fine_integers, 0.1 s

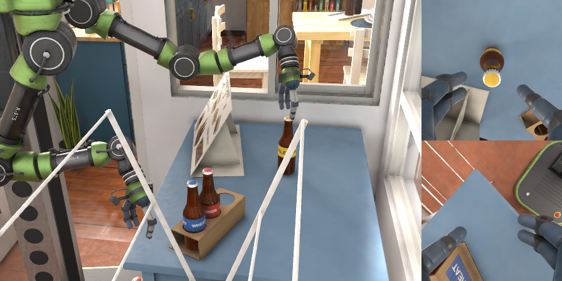R 265 -292 855, -1 -14 -99, -63 77 -10, 65, tips 0 -41 141, 12 41 142, -12 41 142. L 746 80 1043, 0 0 -100, 13 -99 0, 65, tips 0 42 145, 12 -40 147, -12 -40 147. Camera 458 -1431 1730, 1 89 -46, 100 -3 -3
26521,-29219,85495,10237,-28993,2000,6478,0,-4124,14112,1151,4067,14186,-1151,4061,14206,74611,7975,104340,-31335,-2046,64,6521,0,4214,14549,1151,-3997,14705,-1152,-4038,14684

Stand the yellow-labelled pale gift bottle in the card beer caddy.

26542,-29217,85488,10236,-28995,1996,6450,0,-4119,14118,1152,4086,14251,-1151,4052,14214,74641,7966,103851,-31337,-2036,44,5961,0,3814,14549,1151,-3597,14705,-1152,-3637,14684
